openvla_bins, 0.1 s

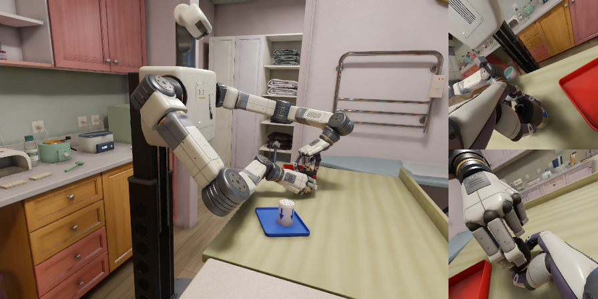R 323 137 1042, 55 35 76, 76 18 -63, 49, tips 15 15 124, 24 79 125, 7 79 125, -10 40 64, -21 39 58. L 327 87 1033, -4 97 23, 100 3 1, 48, tips 15 -15 125, 23 -78 126, 5 -78 125, -10 -40 61, -21 -40 55. Base. Camera 1281, 3 -97 -23

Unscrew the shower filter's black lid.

128 129 128 128 128 128 89 128 129 127 128 127 128 128 127 127 128 128 127 128 128 127 128 128 128 129 100 120 89 128 128 128 128 128 128 128 128 128 128 128 127 128 128 128 128 128 128
